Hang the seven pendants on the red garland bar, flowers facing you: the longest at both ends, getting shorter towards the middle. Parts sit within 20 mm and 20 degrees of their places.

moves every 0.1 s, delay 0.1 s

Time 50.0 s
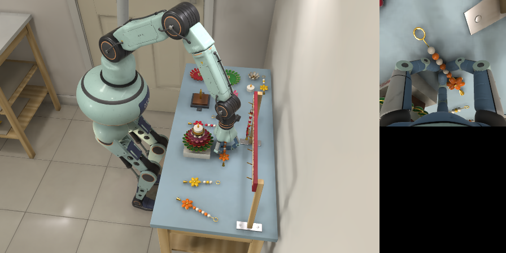C547 R539790483501600499538499408012t500486632i514508632m489506632e497659518

Rt500499500i498499499m501500500
Rt500500499i494497497m503498498
hold
Rt500501499i495498498
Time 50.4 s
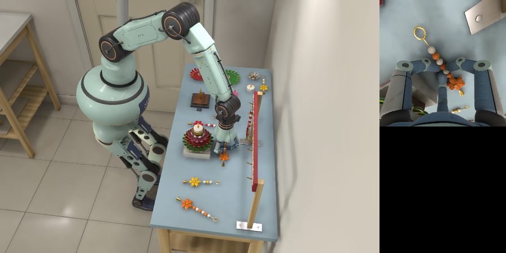C547 R539790483501600499538499408011t500486631i513507631m489505631e497659518

Rm503500499
hold
hold
R500498501
R500493500500500500500
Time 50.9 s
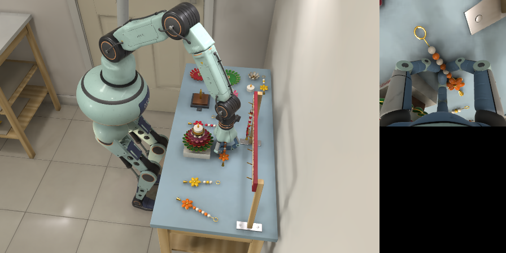C547 R539790483501600499538499408011t500486631i513507631m489505631e497659518

R502483496497500498500i495497498
R503474490494502495500t500501500
R503465481489505490500
R503459473485507486500
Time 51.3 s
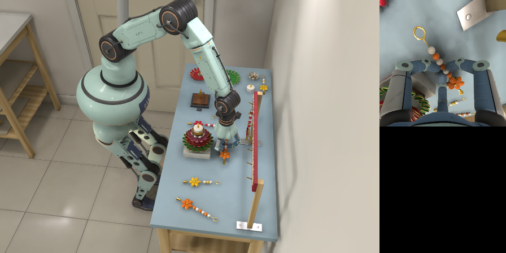C547 R540781480506600493536491407011t500486631i513507632m489506631e491650521

R501457472483511482500
R499459474484516478500
R497464480490519473500
R495469487496519470500
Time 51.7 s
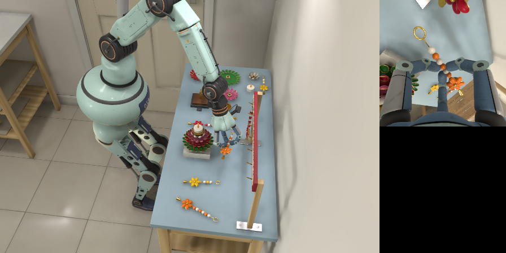C547 R541762468531589467510462408011t500486631i513507632m489506631e480638527

R494475491501519470500
R494480496506518470500
R495485500512516470500
R496486504517516468500
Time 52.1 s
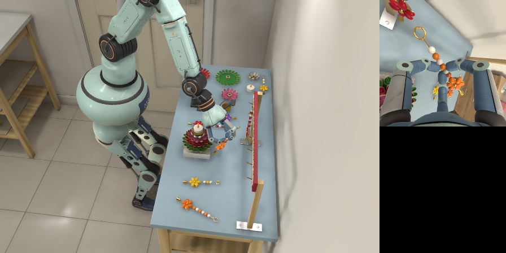C547 R539751465557570457468471410011t500486631i513507632m489506631e473633527

R498489506522515467500
R500491507525512468500i495497497
R504491509528509469500
R508492510530506471500
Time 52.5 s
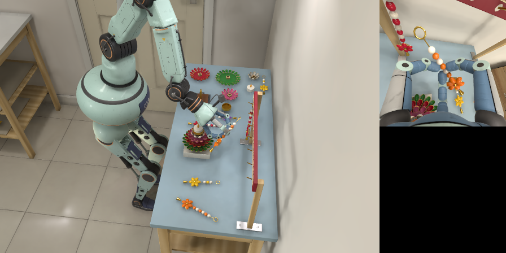C547 R539746468579550465448524418011t500486631i513507632m489506631e472636521

R513493510531503472500
R518492510531499473500
R519493508525497479500
R516495506517496485500
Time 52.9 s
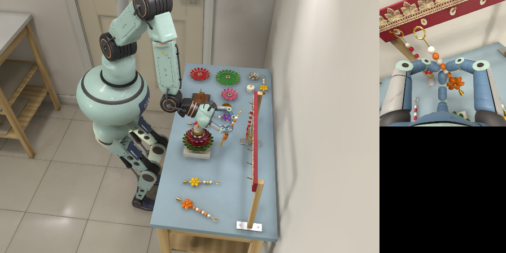C547 R546742473594527481466574442011t500486631i513507632m489506631e476643512

R510497503509497491500
Rm504501499
hold
R500500500
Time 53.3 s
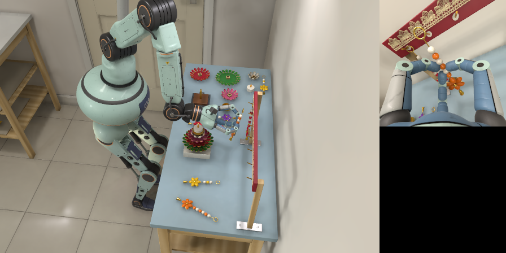C547 R549740474597519486477584451011t500486631i513507632m489506632e478646510

hold
R502501499
R505502498
R509503497
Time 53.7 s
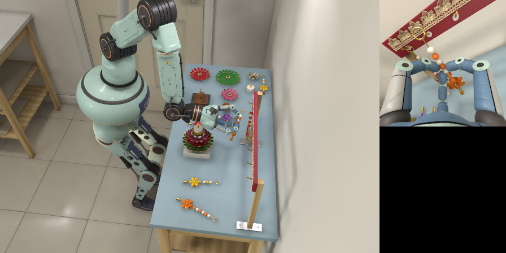C547 R550741474597519486477584450011t500486631i513507632m489506632e478647509

R512504497
R512505498
R510506498
R507506499
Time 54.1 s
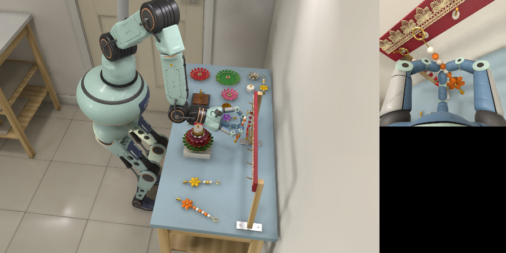C547 R555743473597519486477584450011t500486631i513507632m489506632e481650509

R505505500t500501500
R503503500
hold
Rm503500498
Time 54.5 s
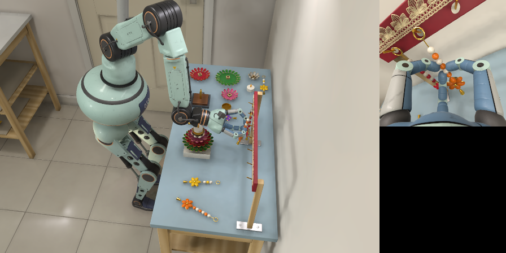C547 R557744473597519486477584450011t500486632i513507632m489506632e482651509

hold
hold
Ri498499499m501500500
Rt500499500i501500500m500500501
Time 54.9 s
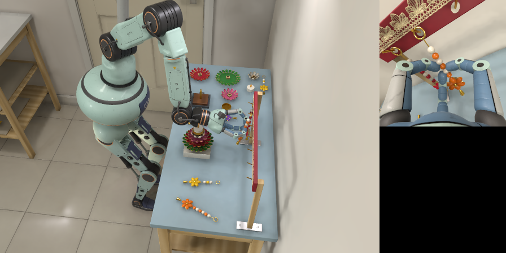C547 R557744473597519486477584450011t500486632i513507632m489506632e482651509

Rt500497500i502501500m498501500
Rt500495500i504502500m496503500
Rt500495500i504503500m494504500
hold
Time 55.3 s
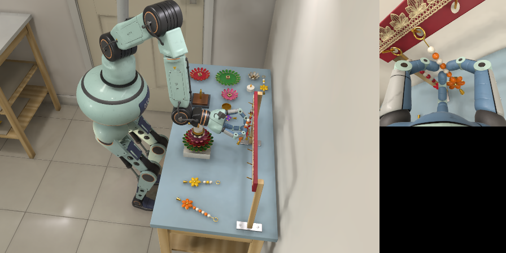C547 R557744473597519486477584450018t500482632i516508632m487507632e482651509

Ri501501500
hold
Rm499501500
Rt500499501
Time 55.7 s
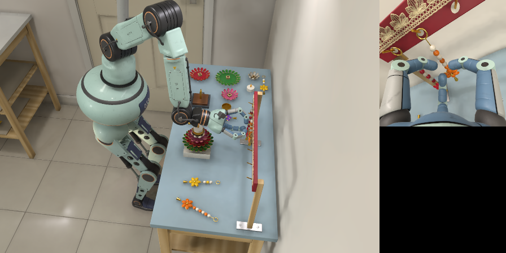C547 R557744473597519486477584450024t500480632i518510633m483510632e482651509

hold
hold
hold
hold
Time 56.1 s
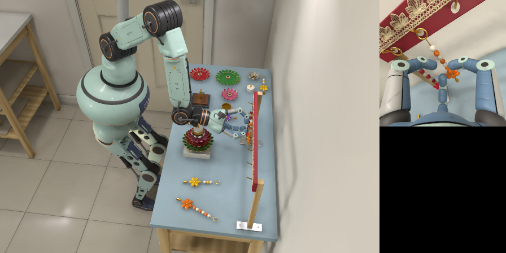C547 R557744473597519486477584450025t500479633i518510633m482510632e482651509

hold
hold
R497500501
R493500502499500501500
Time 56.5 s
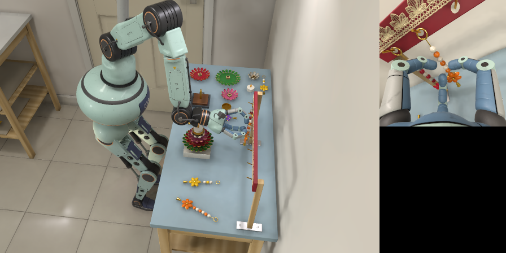C547 R556744473597519486477584450025t500479633i518510633m482510632e482651509

R488501504497502505500
R484501507495504510500
R485501510491504517500
R485503514487504523500t500496500i503502500m497502500
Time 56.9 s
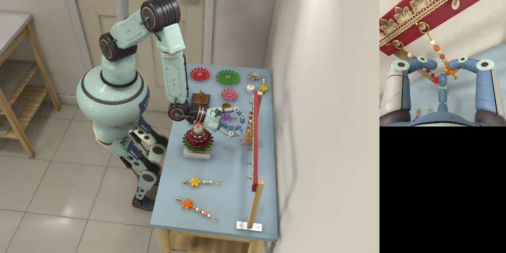C547 R551745475594529481466577447025t500479633i518510633m482510632e479643515

R485506518485503527500
R485509522486500529500i503502500
R485511525488496530500
R486514526489493529500
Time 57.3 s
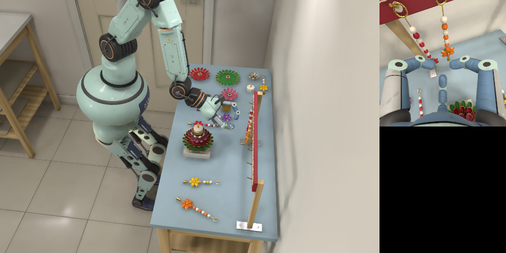C547 R544749483576558470440545434032t500475633i521512633m479512632e474632531

R488517528491490529500
R489520529493487529500
R490522529496484529500
R491524528499482529500
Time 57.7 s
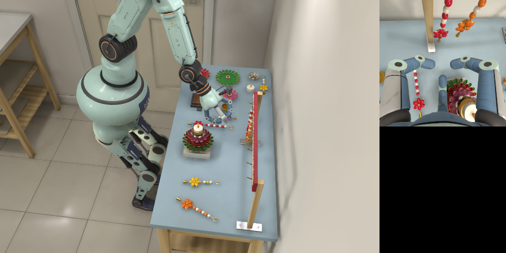C547 R538758495550582472441508420033t500475633i521512633m479512632e475630539

R493527526502481528500
R494528526504480525500
R496528525508480523500
R498527521510482521500
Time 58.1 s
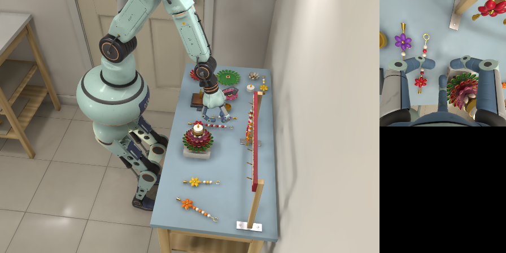C547 R534770507520597485467492406033t500475633i521512633m479512632e484636538

R499522516510486515500
R499515510507491509500
R499507504504495505500
R499502501
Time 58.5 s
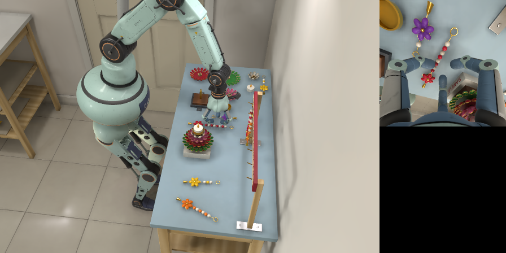C547 R533779514501600499486499401033t500475633i521512633m479512632e491643536

hold
hold
R500505499
R499511499
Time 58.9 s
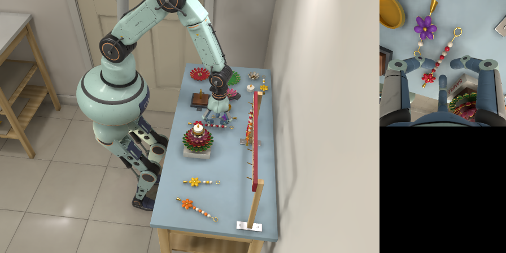C547 R533779514500600500487500401033t500475633i521512633m479512632e492643535

R499518499
R499521499
R499519499
R500516499
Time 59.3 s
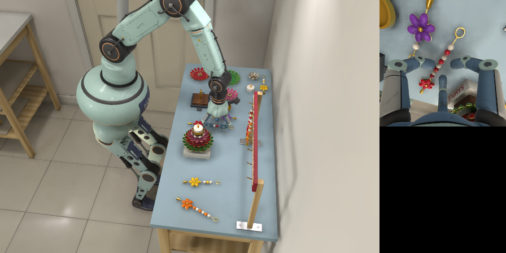C547 R533788513500600500487500401033t500475633i521512633m479512632e496649533

R500511500
R500506500
Rt500506501i496498501m504498501
R499505501500500500500i497498501m503498501
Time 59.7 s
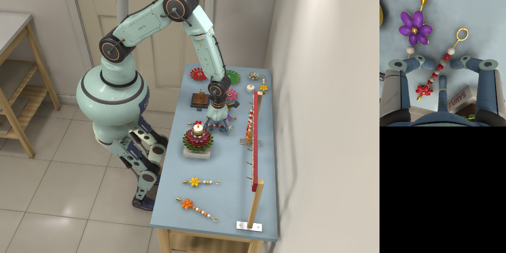C547 R533790513500600500487500401031t500477632i521512632m480512632e497650532

Rt500505501i497498501m503498501
Rt500503501i497498501m503498501
Ri497498501m503498501
Rt500502501i497498501m503498501
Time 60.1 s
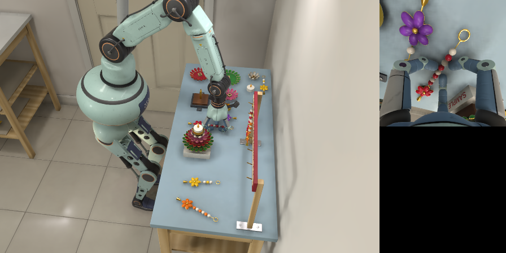C547 R533790513501600500487500401022t500482632i517510632m483510632e497650533

Rt500502501i497498501m503498501
Rt500500501i497498501m503498501
Rt500498501i501501501m503498501
Rm503498501
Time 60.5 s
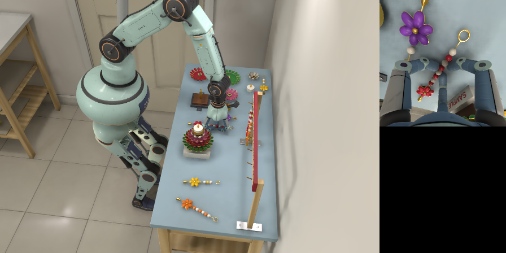C547 R533790513501600500487500401016t500483632i514508632m487508632e497650533

Rt500501500i499499500m501499500
R500504500t500503499i496498499m502499499
Rm501499499
hold
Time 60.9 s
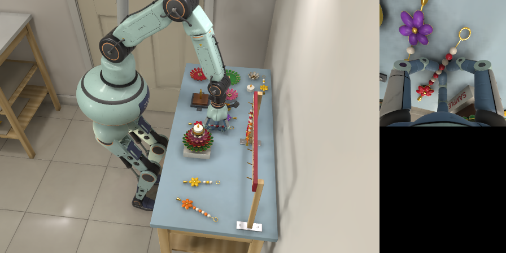C547 R533790513500600500487500401013t500484631i513507631m489507631e497650532

Rm501499500
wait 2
R500499501
R500493501500500500500
R497482499499501499500t500503500i499498500m502498499
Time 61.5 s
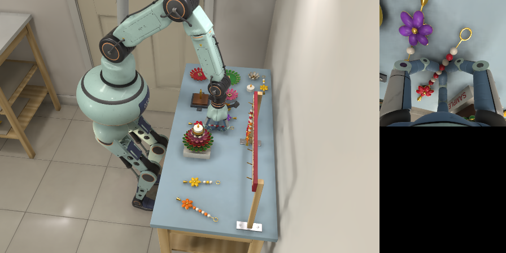C547 R533790513500600500487500401012t500484631i512507631m489507631e496649533

R492472495498502497500t500502500i500499501m501498500
R486462491496504495500
R481455487494505493500t500502499i500499500
R479453482492505491500t500503499i499498499m501497499
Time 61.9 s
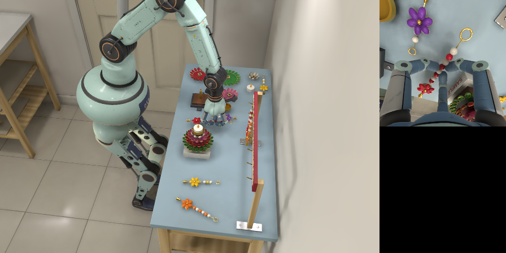C547 R529776510506600495482496402012t500484632i512507632m489507632e483636537

R479452478489505489500i498497498m502497498
R480456474487504487500t500504498
R481458469486503485500m503497498
R484463464486503485500
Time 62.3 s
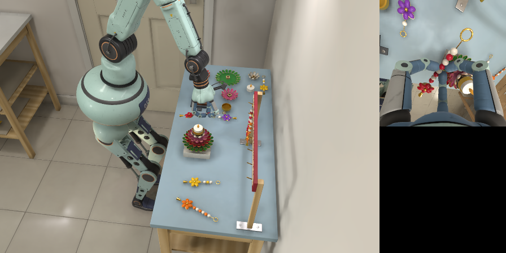C547 R520755500524594478474484405011t500485632i511506631m489506632e463623544

R488466457485503484500
R492472453487501483500t500504498
R495478450489500483500
R500484446491500483500
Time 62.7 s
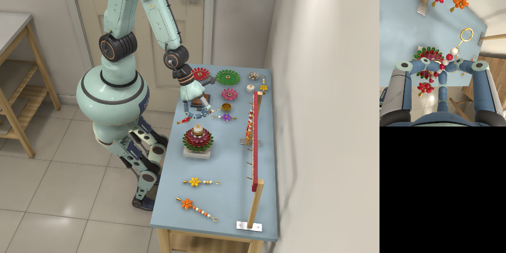C547 R516741481546579459466473410011t500485632i511506631m489506632e455620545

R504488443494499482500
R508494444497498482500
R511498443499497482500
R514502443501495482500
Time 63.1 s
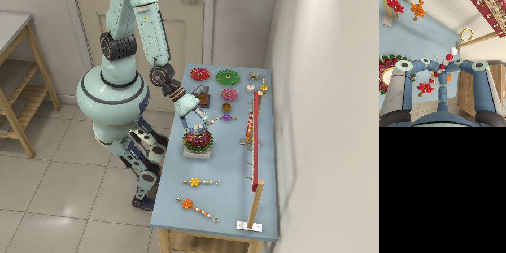C547 R519736457566561456461477411011t500485632i511506631m489506632e459627527

R516504444502493482500
R518505443503492482500
R520506444503491483500
R522507445502491484500
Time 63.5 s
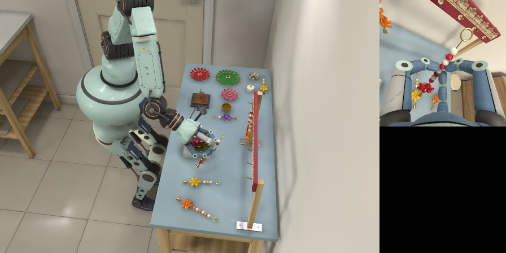C547 R526737433584543467468491406011t500485632i511506631m489506632e462643502

R523508447502491486500
R523508450501491487500t500504497i499497499m501497498
R522507454500491489500
R518505466499493492500
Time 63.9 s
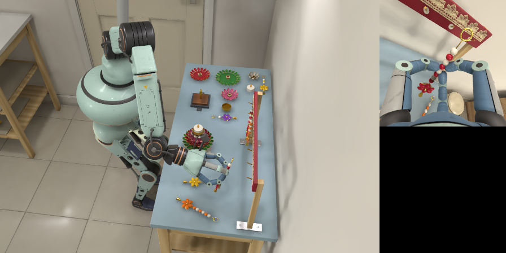C547 R535739411595526481481499402011t500485632i511506631m489506632e463666483

R512503478499496495500
R507501490499499497500
Rt500504498i500498500m501497499
R502500499t500503498i500499500
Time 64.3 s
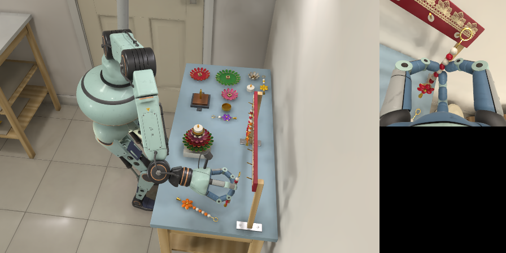C547 R539740403597520487487499401011t500485632i511506631m489506631e463675479

hold
Rm501498500
R503502500t500504498
R507503499
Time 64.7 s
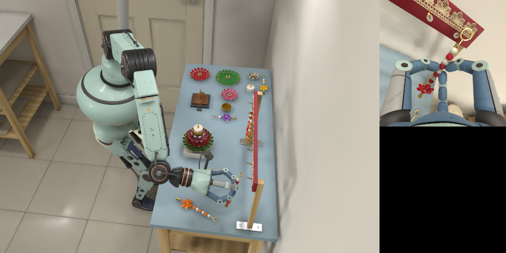C547 R540740403597520487486499401011t500485632i512507632m489506632e463675479

R511504498
R512505498
R511506499
R510506499
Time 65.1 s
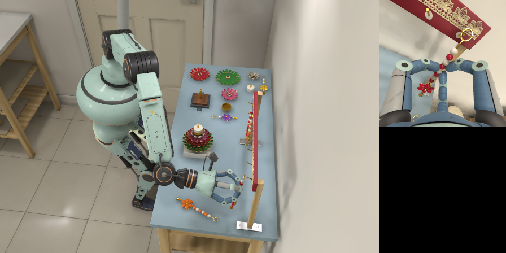C547 R544742402597520487487499401011t500485632i512507632m489507632e466679479

R508505499
R505504499
hold
R500501500
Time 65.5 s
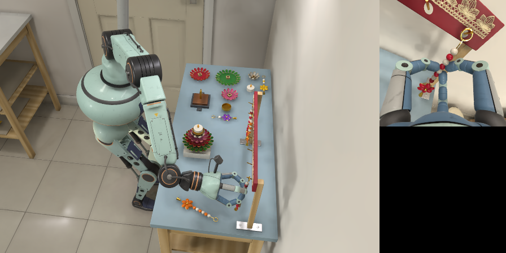C547 R547744402597520487486499401011t500485632i512507632m489507632e467681478

hold
hold
Rt500503499
Rt500501500i500499500m500499500
Rt500499500i501500500m499500500
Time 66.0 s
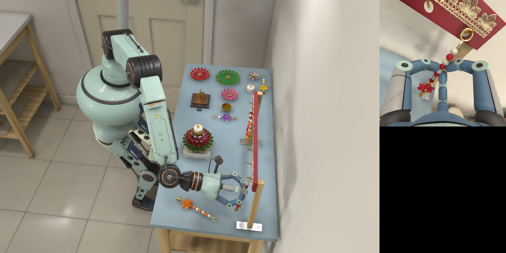C547 R547745402597520486486499401011t500485633i512507632m489507632e467681478

Rt500497499i503502500m497502500
Rt500495499i505503500m495503500
Rt500495500i505503500m494503500
Rt500497500
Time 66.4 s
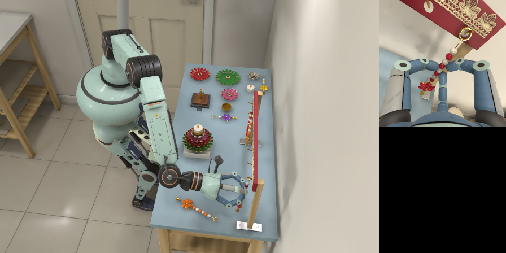C547 R547745402597520486486499401021t500480632i516509632m485509633e467681478

hold
hold
Ri501500501
hold
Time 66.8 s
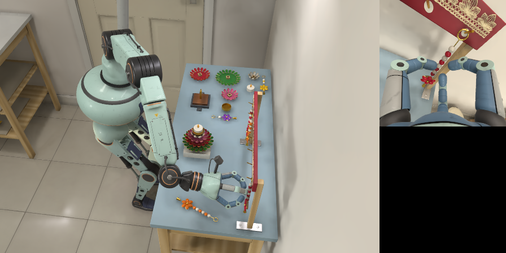C547 R547745402597520486486499401025t500479632i517510632m482510633e467681478

hold
hold
hold
hold
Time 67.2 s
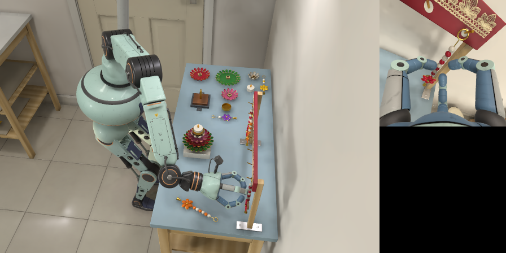C547 R547745402597520486486499401025t500479632i518510633m482510633e467681478

hold
hold
hold
R496500501
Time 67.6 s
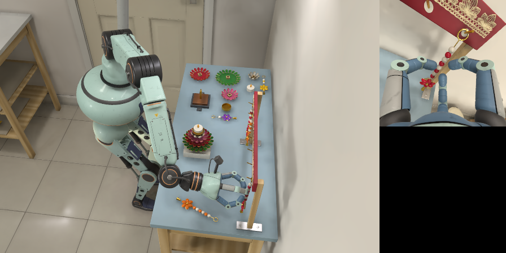C547 R547745402597520486486499401025t500479632i518510633m482510633e467681478

R492501502500501501500
R487502503500507504500
R483502504500513508500
R483503505499518514500
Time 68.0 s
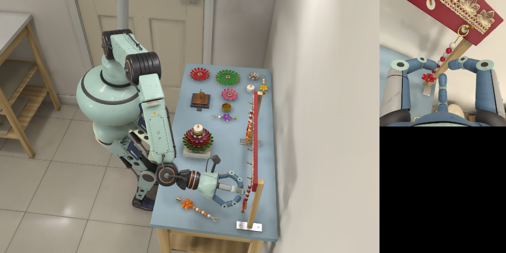C547 R542745403594525477476498403025t500479632i518510633m482510633e466673481

R483506506498522519500t500496501i503502500m496502500
R483508506496522523500
R482510505496521526500m497502500
R482512505498519528500t500499500
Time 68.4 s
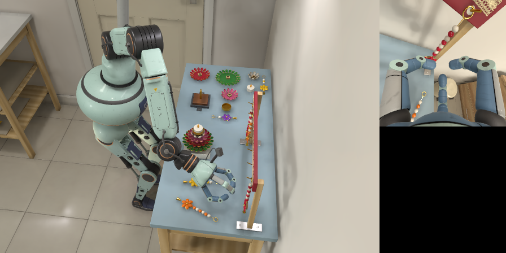C547 R535749404573547451452484414031t500476633i520511633m479512633e470656494

R482514505500517529500
R482517505504514529500
R483518505508512528500
R485517502510510523500
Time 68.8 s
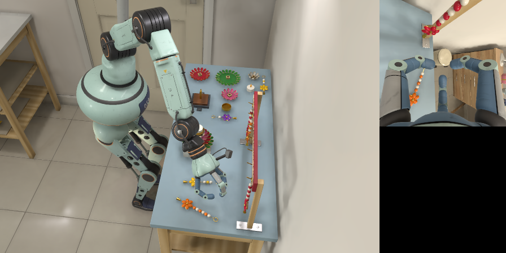C547 R525756406535571440445464425033t500475633i521512633m479512633e476652501

R488518502513508518500
R489519503515506516500
R487522502520505515500
R485525501525504512500
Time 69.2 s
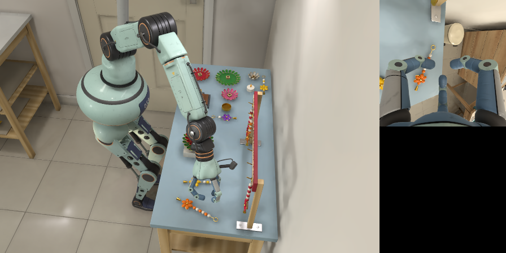C547 R518765407507588454447464423033t500475633i521512633m479512633e479661497

R484528501528503507500
R485526500527501502500
R489520500521499499500
R493513500513499498500
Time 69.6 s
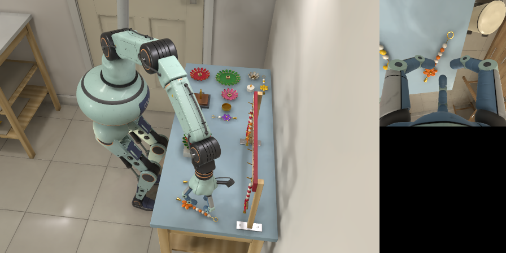C547 R511776408498600492446492416033t500475633i521512633m479512633e477680484

R496505501506500498500
R498501500
R500500500
hold
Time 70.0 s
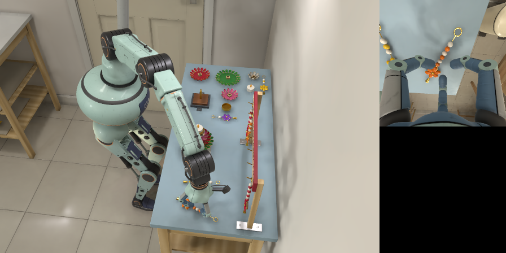C547 R510779409501600500447500415033t500475633i521512633m479512633e476683482

R500501500
R499506500500500501500
R499512499
R499518499
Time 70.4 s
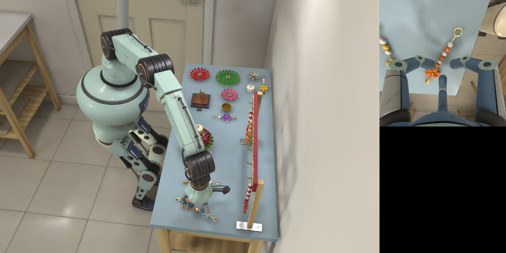C547 R510781409500600500447500415033t500475633i521512633m479512633e476685482

R498521499500499500500
R499519500
R500515500
R500510500
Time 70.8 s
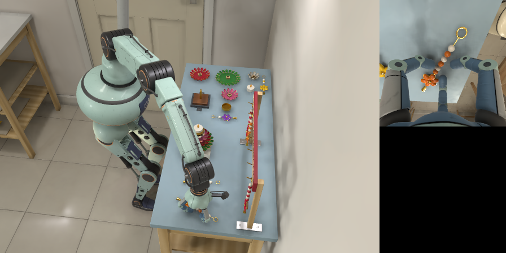C547 R509789409500600500447500415033t500475633i521512633m479512633e476691480

R500506500
Rt500502500i500500501
Rt500505501i496498501m504498501
hold
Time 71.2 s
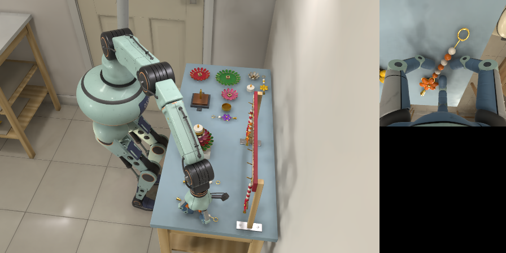C547 R510790408500600500447500415030t500477632i520511632m479512632e476691480

Rt500504501
Rt500503501i496498501m504498501
Ri496498501m504498501
Rt500503500
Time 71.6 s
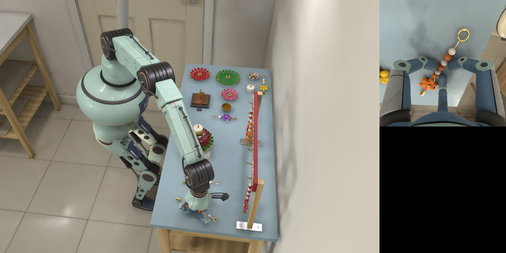C547 R510790408500600500447500415021t500481632i516509632m483510632e476691480

Rt500503500i496498500m504498500
Rt500499500i496498500m504498500
Ri496498501m504498501
Ri497498501m499500501
